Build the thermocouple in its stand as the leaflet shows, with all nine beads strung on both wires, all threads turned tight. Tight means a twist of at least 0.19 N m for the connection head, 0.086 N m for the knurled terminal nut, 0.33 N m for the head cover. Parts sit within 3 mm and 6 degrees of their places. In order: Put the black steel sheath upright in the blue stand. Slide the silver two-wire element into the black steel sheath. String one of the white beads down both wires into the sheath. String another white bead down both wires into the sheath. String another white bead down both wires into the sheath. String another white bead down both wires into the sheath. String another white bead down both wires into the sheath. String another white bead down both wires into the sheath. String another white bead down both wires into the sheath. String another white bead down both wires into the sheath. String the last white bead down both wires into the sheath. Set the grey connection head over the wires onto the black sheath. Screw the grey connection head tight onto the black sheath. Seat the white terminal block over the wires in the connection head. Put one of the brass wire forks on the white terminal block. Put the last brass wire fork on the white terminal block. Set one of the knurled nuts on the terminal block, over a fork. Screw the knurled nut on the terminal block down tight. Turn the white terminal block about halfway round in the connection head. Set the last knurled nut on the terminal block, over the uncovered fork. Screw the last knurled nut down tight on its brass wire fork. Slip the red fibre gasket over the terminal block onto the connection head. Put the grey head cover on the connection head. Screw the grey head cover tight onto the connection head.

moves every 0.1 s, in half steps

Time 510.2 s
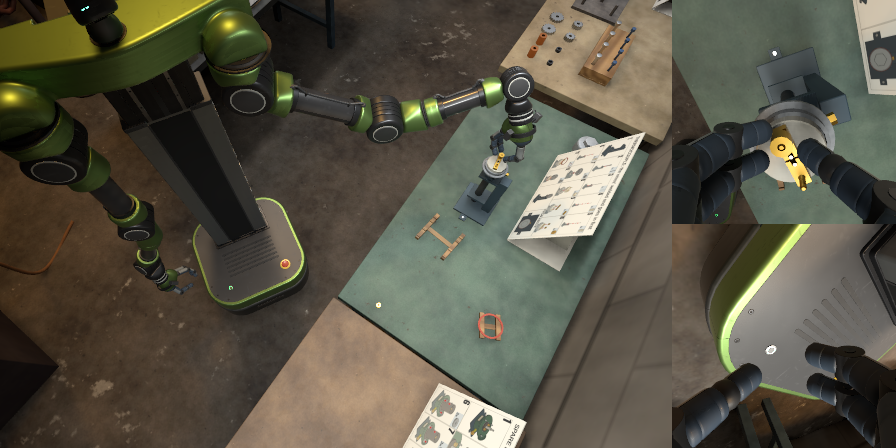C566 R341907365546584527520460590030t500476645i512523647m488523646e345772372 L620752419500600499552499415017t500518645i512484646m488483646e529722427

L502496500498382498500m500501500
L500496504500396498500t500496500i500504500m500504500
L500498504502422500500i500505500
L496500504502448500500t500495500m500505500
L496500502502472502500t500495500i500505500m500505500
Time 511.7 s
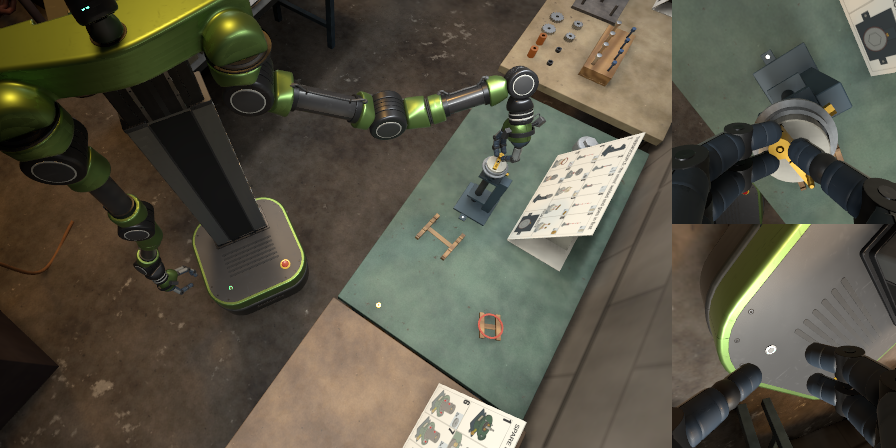C566 R341907365546584527520460590030t500476645i512523647m488523646e345772372 L620753419501600499526499404004t500511645i512490646m488490646e531719428

L494496501500566502500t500494498i500505499m500504499
L496496504502538502500t500498499i500502499m500501499
L496496504502516500500t500501500i500499500m500499500
L496498504500490500500t500502500i500498500m500498500
L498496502500466500500t500503500i500496500m500496500
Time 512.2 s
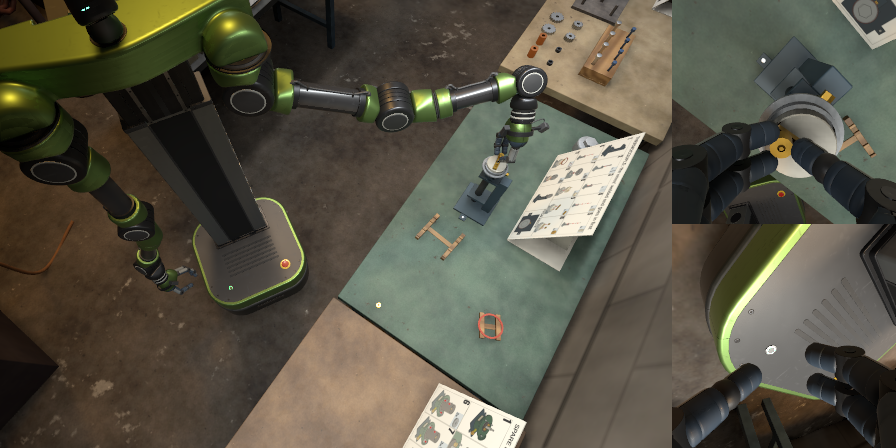C566 R341907365546584527520460590030t500476645i512523647m488523646e345772372 L620752419500600500508500400009t500514645i512488646m488489646e534711428

L498496500498430500500
L498496498496400498500
L500496498496382498500
L502494498496376496500m500499500
L502496500498382498500t500501500m500499500
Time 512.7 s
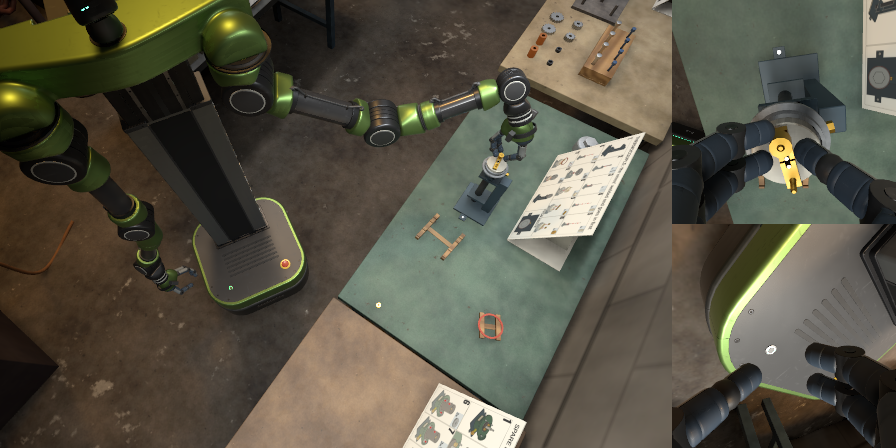C566 R341907365546584527520460590030t500476645i512523647m488523646e345772372 L621752419501600499573499432013t500516645i512485646m488486646e527725426

L502498502500396498500t500496500i500504500m500503500
L500498502502422500500m500504500
L498498504502448502500t500495500i500504500
L496500504502472502500t500495500i500505500m500499500
L496502502t500501500m500499500
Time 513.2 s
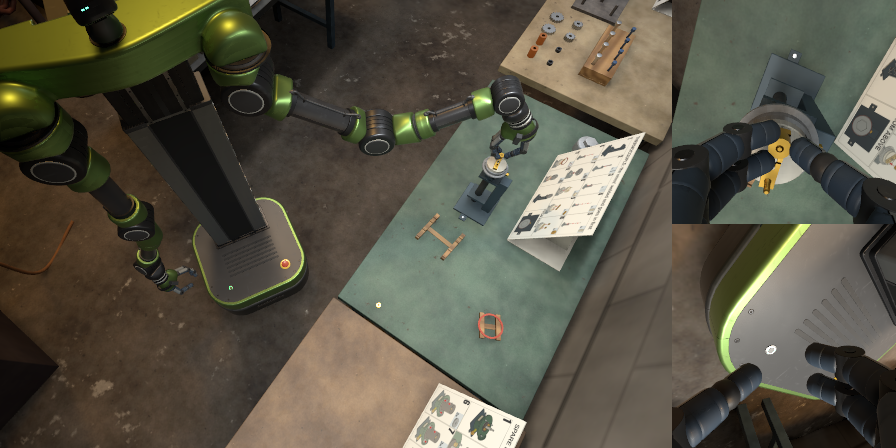C566 R341907365546584527520460590030t500476645i512523647m488523646e345772372 L621752420500600500596500471007t500512646i512489647m488487647e524730422

L496500500502510500500t500501500i500505500
L496500500500530500500i500506500
L496498500500562498500t500498499i500501499m500501499
L498496498498588498500t500494498i500503498m500503499
L496496498498610496500t500491496i500505497m500506498
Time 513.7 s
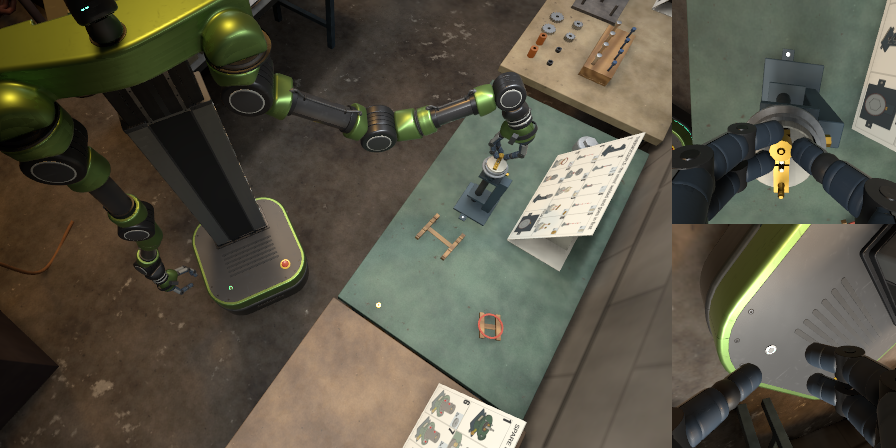C566 R341907365546584527520460590030t500476645i512523647m488523646e345772372 L621753419500600500579500439006t500513645i512491647m488487646e525728424

L496492498496618496500t500494498i500504498m500503499
L494494497496618498500t500496499
L492494499498608500500m500503499
L492496499500588502500t500495498i500504498m500504499
L494498501500564502500t500495498i500503499m500503499
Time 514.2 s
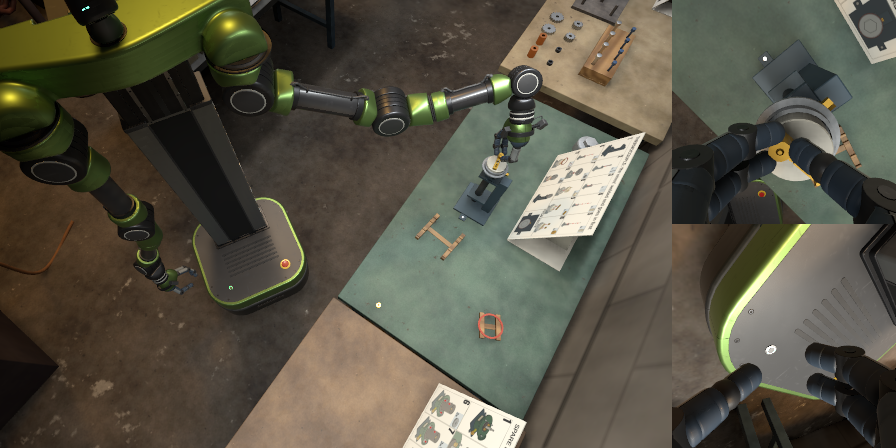C566 R341907365546584527520460590030t500476645i512523647m488523646e345772372 L620753419501600499520499402005t500512645i512492646m488488646e532715428

L494498501502538502500t500499500i500501500m500501500
L496496504502516500500t500501500i500499500m500499500
L496496502500490500500t500503500i500498500m500498500
L496496502500464500500t500504500i500497500m500496500
L498496500498430500500i500497500m500496500
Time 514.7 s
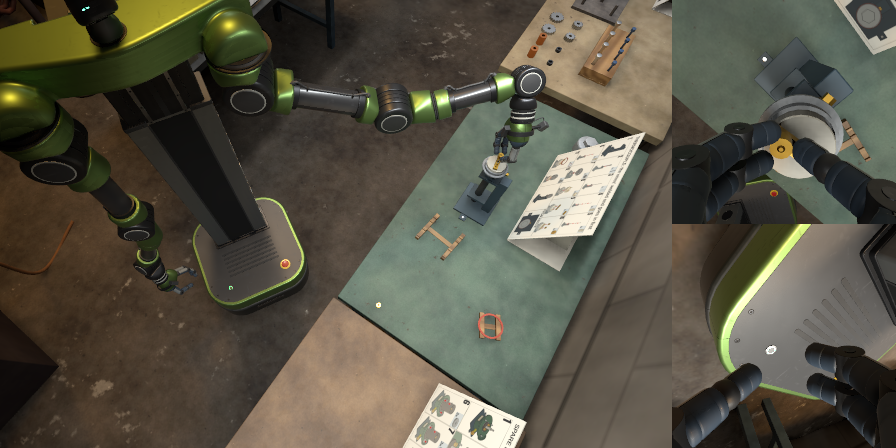C566 R341907365546584527520460590030t500476645i512523647m488523646e345772372 L620752419500600500512500401010t500514645i512489647m488486646e533712428

L498496498496402498500i500497500m500498500
L500494498496382498500m500501500
L502494498496376498500t500501500i500497500m500501500
L502496500498382498500i500497500
L502498502500396498500t500495500i500505500m500503501
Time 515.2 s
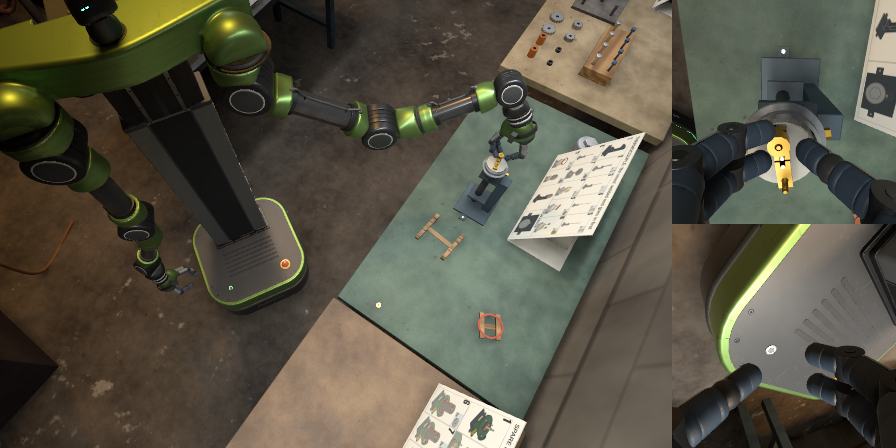C566 R341907365546584527520460590030t500476645i512523647m488523646e345772372 L621752419501600499583499444015t500517646i512485647m488485646e526727425

L500498504502422500500i500505500m500504501
L498500504502448502500t500495500m500504500
L496500502502470502500t500494500i500499500m500506500
Lt500497499i500502499m500503499
L496500502t500494497i500505498m500505498
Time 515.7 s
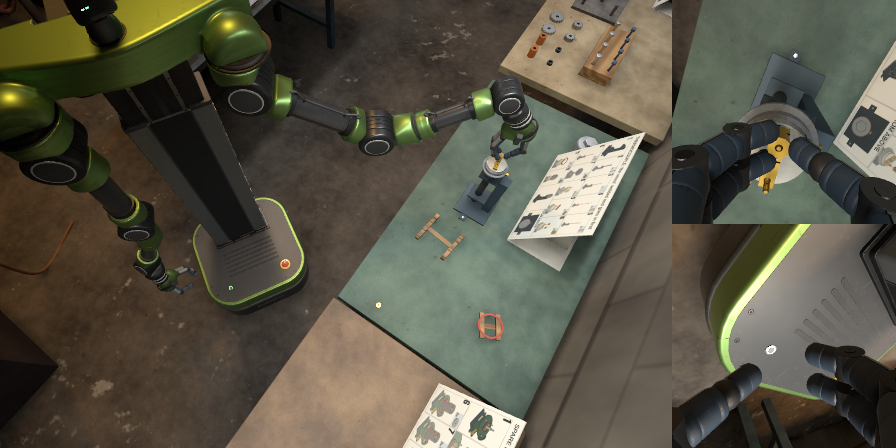C566 R341907365546584527520460590030t500476645i512523647m488523646e345772372 L621752419500600500596500472007t500512646i512488647m488488648e524730422

Lt500492496i500508497m500507497
L496500502t500492496m500507497
hold
hold
L498498502500514500500
L498498500500532498500
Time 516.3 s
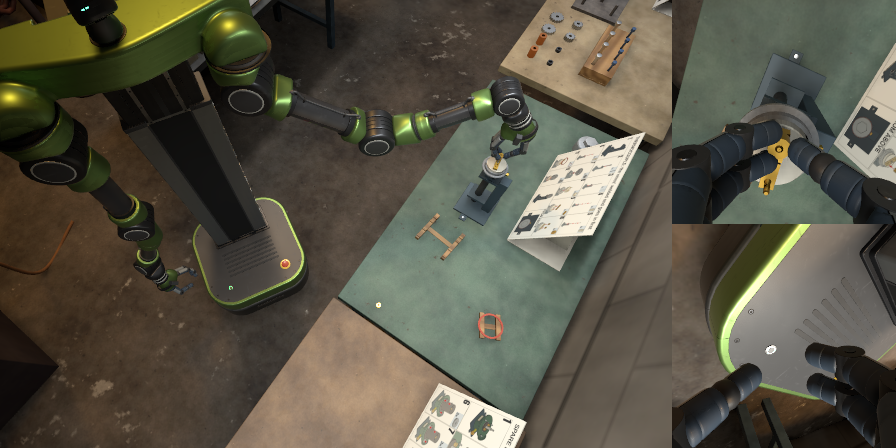C566 R341907365546584527520460590030t500476645i512523647m488523646e345772372 L621753419500600500596500471005t500511645i512490646m488489647e524730422

L498498500500562498500
L498496500498590496500
L496496500498610496500
L496496498496620496500
L494496497498618498500
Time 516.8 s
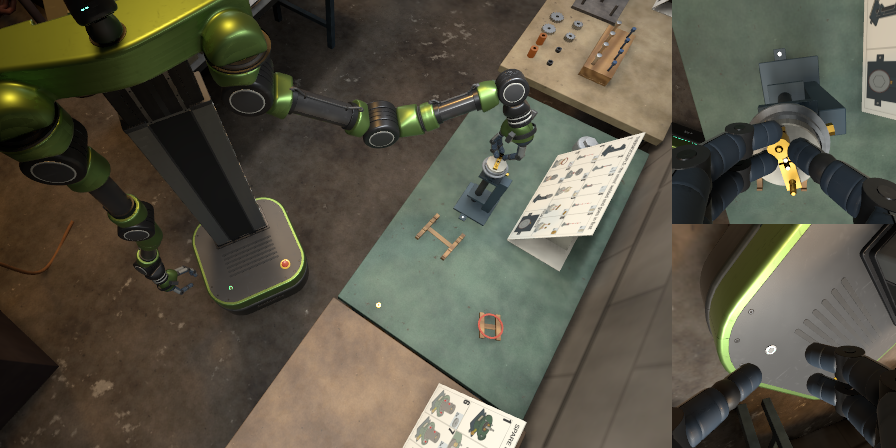C566 R341907365546584527520460590030t500476645i512523647m488523646e345772372 L621753419501600500561499421004t500511645i512490646m488489647e528725426

L492496499498610500500
L492496501500588502500
L494498501500566502500
L496498504502540502500t500496498i500503498m500503498
L496498504502516502500t500501500i500498500m500498500
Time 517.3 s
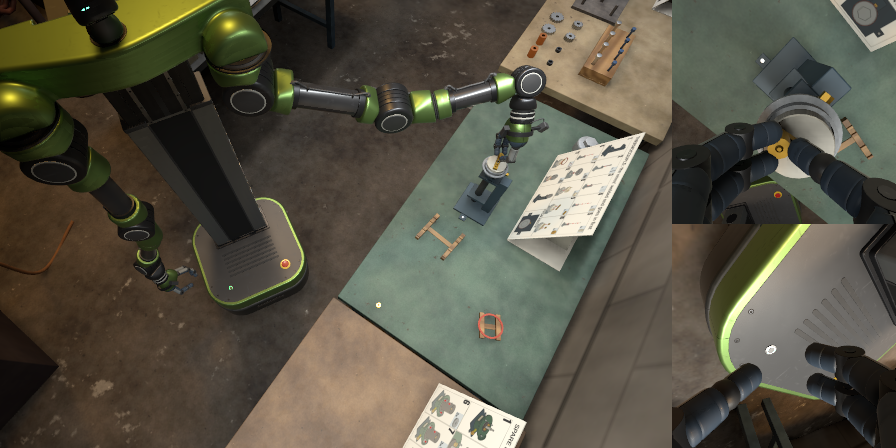C566 R341907365546584527520460590030t500476645i512523647m488523646e345772372 L620753419500600500506500400005t500511645i512490646m488489646e534711428

L496498504502490500500t500505500i500494500m500495500
L496496502500464500500t500505501m500495501
L496496500498430500500t500505500i500494500m500495500
L498494498496400498500t500502500i500497500m500498500
L500494498496382498500i500499500
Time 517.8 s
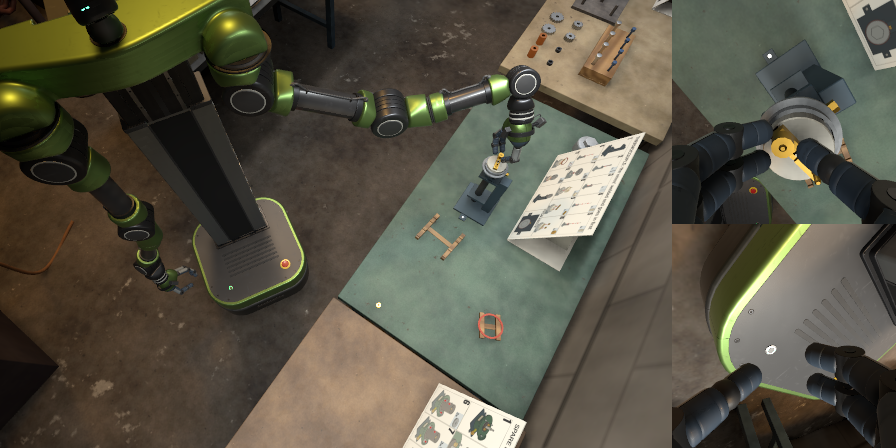C566 R341907365546584527520460590030t500476645i512523647m488523646e345772372 L620752419500600500536500407017t500518645i512483646m488484646e531719428

L500494498496376496500
L502496500498382496500
L500498502500394498500t500496500i500503500m500504500
L498500502500420500500i500504500m500505500
L496500504502448502500t500496500
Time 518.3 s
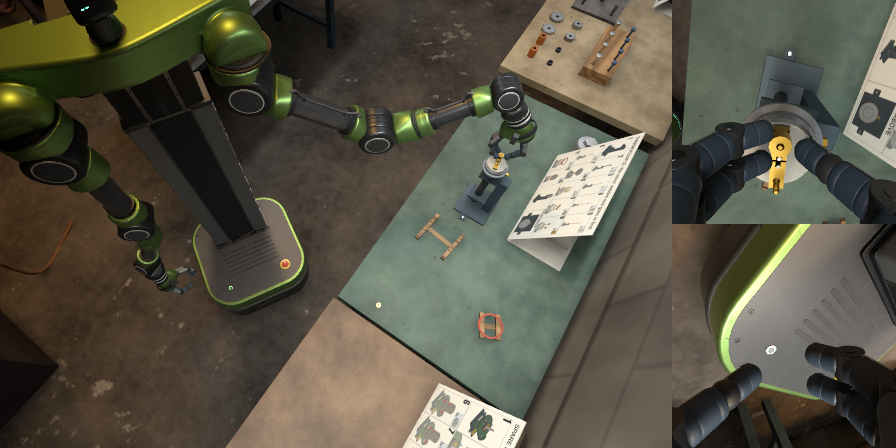C566 R341907365546584527520460590030t500476645i512523647m488523646e345772372 L621752419501600499592499461012t500515645i512485646m488486647e524730423

L496500504502472502500t500495500i500504500m500505500
L496500502502490502500t500501500i500504500m500505500
L496500502500510500500t500501500i500504500m500505500
L496498502500530500500i500504500m500501500
L498498500500560498500t500496499i500500499m500501499
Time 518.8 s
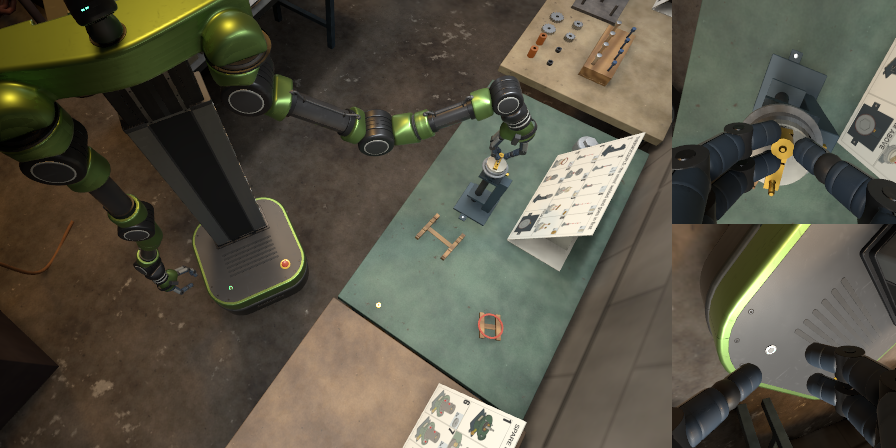C566 R341907365547584527520460590030t500476645i512523647m488523646e345772372 L620753420500600500594500466008t500515646i512490647m488491647e524730423

L498496498500588496500t500492498i500502499m500502499
L498496498498610496500t500489496i500504498m500505498
L496494498496620498500i500506498m500506498
L492494497496618498500
L492494499498610500500i500507497m500507497
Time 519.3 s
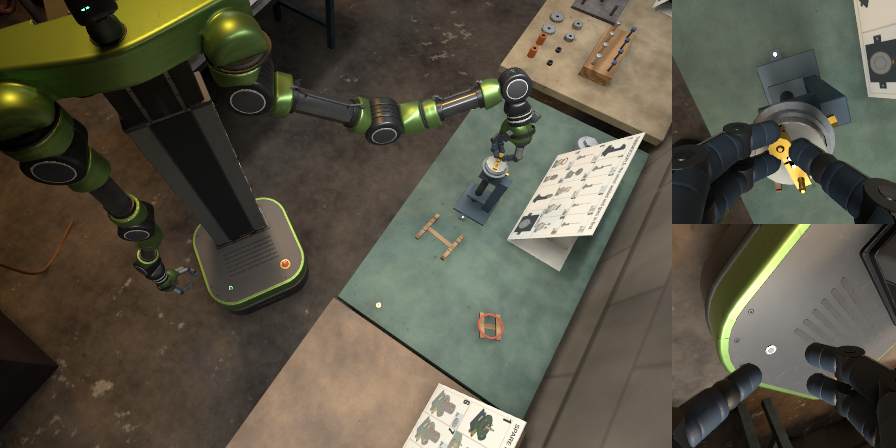C566 R341907365546584527520460590030t500476645i512523647m488523646e345772372 L620753419501600500547499412005t500512645i512489646m488491647e529722427

L492496501500588500500
L492496501500566502500t500495498i500504498m500504498
L494498503502538502500t500498500i500501500m500501500
L496496504502516502500t500501500i500499500m500499500
L496496502502490500500t500502500i500498500m500497500
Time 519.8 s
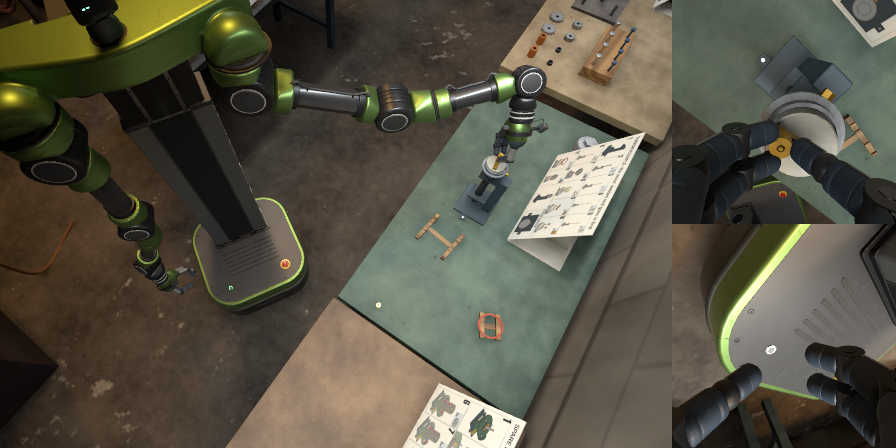C566 R341907365546584527520460590030t500476645i512523647m488523646e345772372 L620753419500600500504500400007t500513646i512488647m488491647e534711428

L498496502500464500500t500503499i500497500m500496500
L498496500498430500500i500497500m500496500
L498494498496402498500t500502500
L500496498494382497500t500501500m500496500
L502496498496376496500
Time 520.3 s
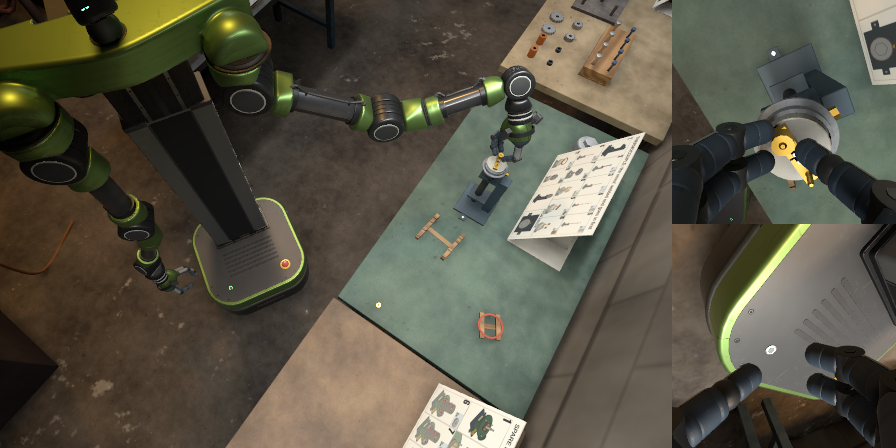C566 R341907365546584527520460590030t500476645i512523647m488523646e345772372 L620752419500600499552499414014t500516645i512485647m488487646e529723427

L502496500498382498500
L502498502500394498500t500497500i500504500m500504500
L500498504502420500500i500505500
L496500504502446502500t500496500m500505500
L496500504502472502500t500496501i500505500m500505500
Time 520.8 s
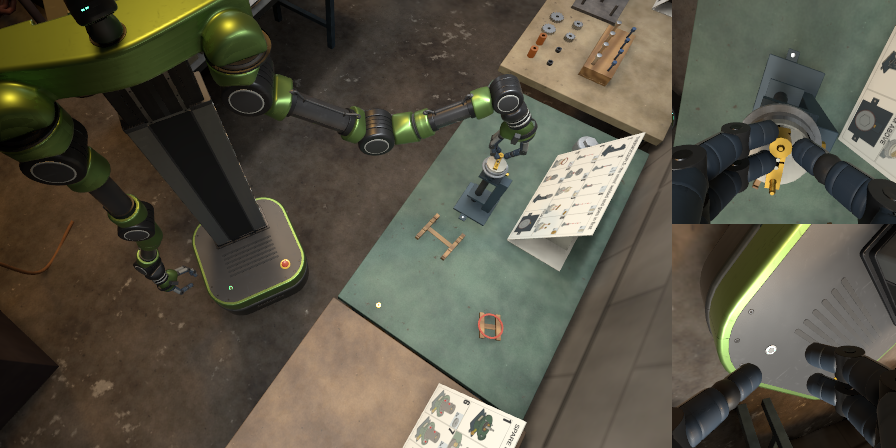C566 R341907365546584527520460590030t500476645i512523647m488523646e345772372 L621752419501600500593499464009t500514645i512488647m488488647e524731423

Lt500501500i500505500m500505500
L496500500t500501500i500505500m500501500
Lt500497499i500501499m500502499
Lt500492497i500502498m500504498
Lt500491497i500502498
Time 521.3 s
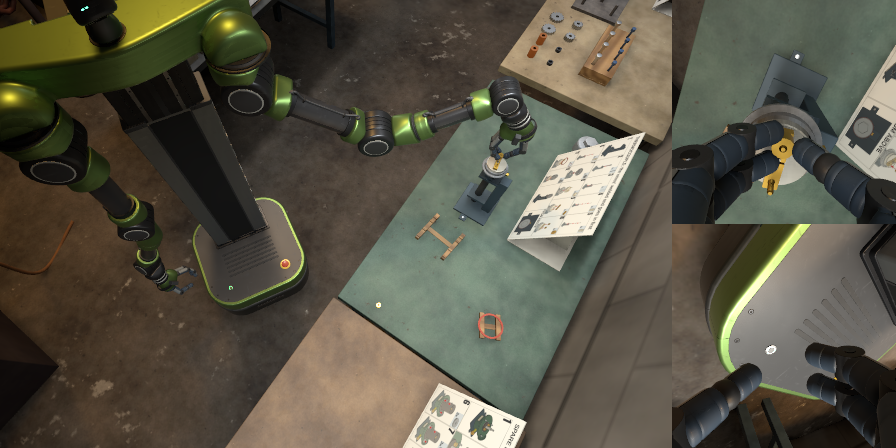C566 R341907365546584527520460590030t500476645i512523647m488523646e345772372 L620753420500600500596500472006t500514646i512491647m488490647e524731422

hold
L496498502i500504498m500505498
L496498502500506500500i500506498m500506498
L496498502500520500500t500492497m500506497
L496496502498546498500
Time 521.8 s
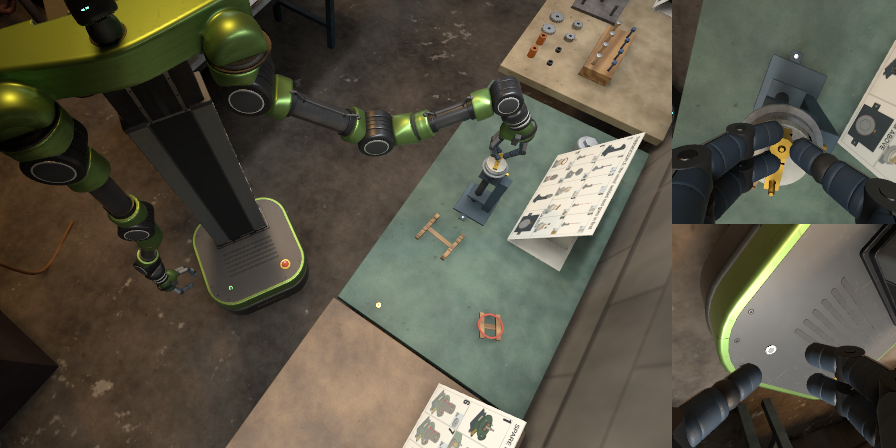C566 R341907365546584527520460590030t500476645i512523647m488523646e345772372 L620753419500600500594500466004t500513645i512491646m488491646e524731422

L496496500498576498500
L496494500498600496500m500505498
L496494498498616496500
L494494497496618498500
L492494497496614500500
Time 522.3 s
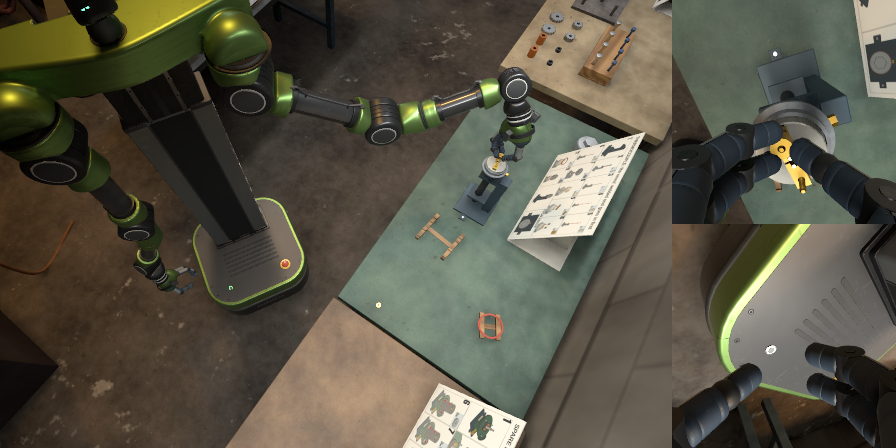C566 R341907365546584527520460590030t500476645i512523647m488523646e345772372 L620753419501600499547499412004t500512645i512490647m488492646e528724427

L490496501498598500500
L490496501500578500500
L492498503502552502500t500496499i500504499m500502500
L494498503502528502500t500501500i500501500m500499500
L496498504502502502500t500502500i500500499m500497500
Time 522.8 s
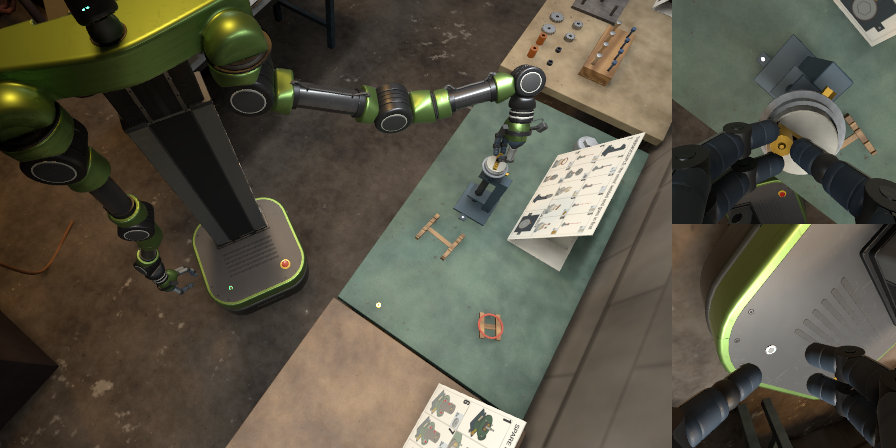C566 R341907365546584527520460590030t500476645i512523647m488523646e345772372 L619752419500600500504500400006t500514645i512488648m488493646e533712429

L498498502500478500500t500503500i500499499m500495500
L498496500500448500500t500503499i500498499m500495500
L498496498498416500500t500502500i500498500
L500494498496390498500t500502500
L502494498496376498500t500500501i500498500m500497500
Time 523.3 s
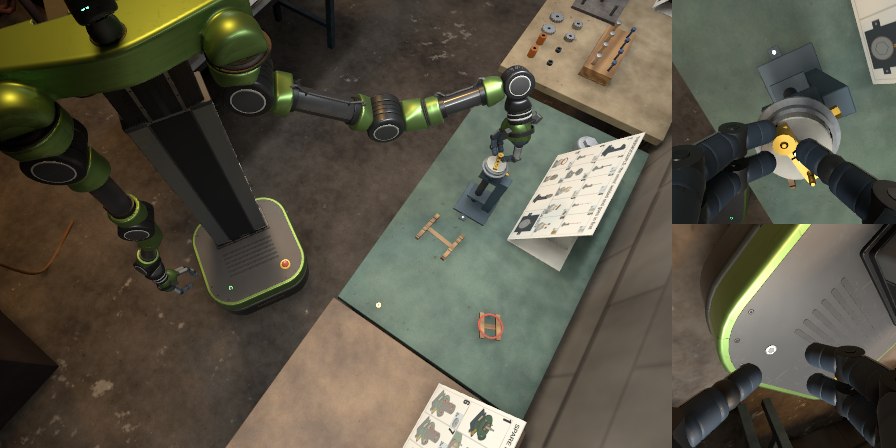C566 R341907365546584527520460590030t500476645i512523647m488523646e345772372 L619752419500600499544500410013t500517645i512486647m488488646e529721428

L504496500496378496500i500498500m500497501
L504496502498386498500m500497501
L502498502500408498500t500495500i500505500m500503501
L498498502502434500500t500494500
L496500502504460502500t500494500m500505500
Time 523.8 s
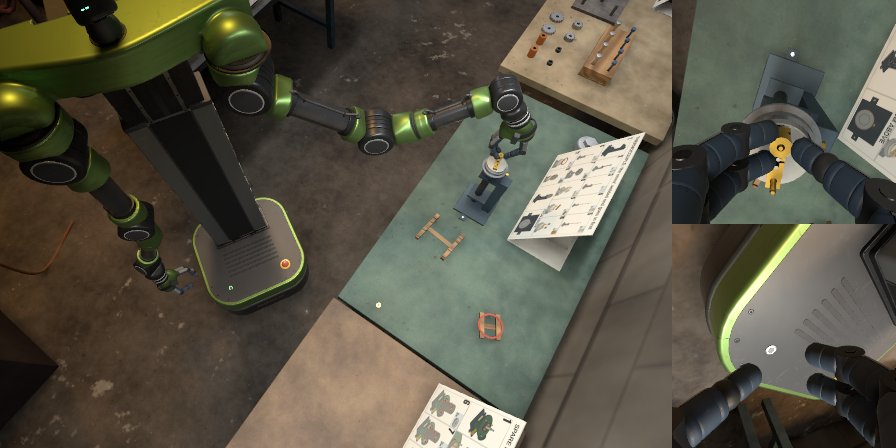C566 R341907365546584527520460590030t500476645i512523647m488523646e345772372 L620752420501600499594499467008t500513646i512488647m488488647e524731423

L496500502i500506500m500505500
L496500502t500500499i500501500m500505500
Lt500496498i500502499m500501499
Lt500492497i500504498m500503498
Lt500489496i500506497m500504497
Lt500489496m500505498
hold
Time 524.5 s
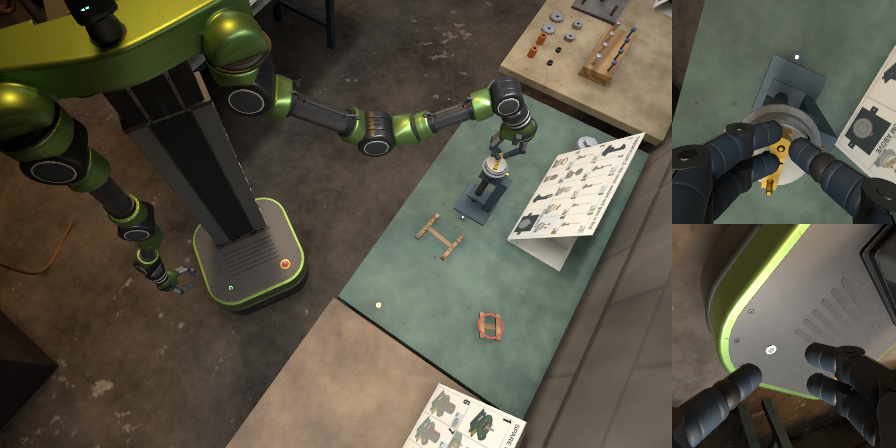C566 R341907365546584527520460590030t500476645i512523647m488523646e345772372 L620752420500600500596500472004t500512646i512490646m488490646e524731422

Lt500493497i500505498m500504498
Lt500498499i500502499m500501499
Lt500501500i500499500m500499500
Lt500502500i500498500m500498500
Lt500503500i500496500m500496500
Lt500503500i500496500m500496500
L498498502
Li500498500
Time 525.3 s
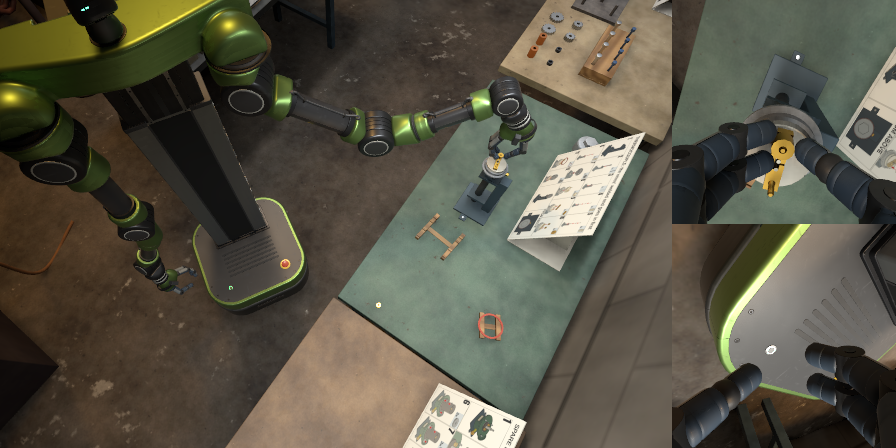C566 R341907365546584527520460590030t500476645i512523647m488523646e345772372 L620753420500600500596500472012t500516646i512486646m488486646e524731422

hold
L498496500498504500500i500499500m500499500
L498496500498508500500t500495499i500504500m500503500
L498496502498508500500t500494499m500504500
Li500505500
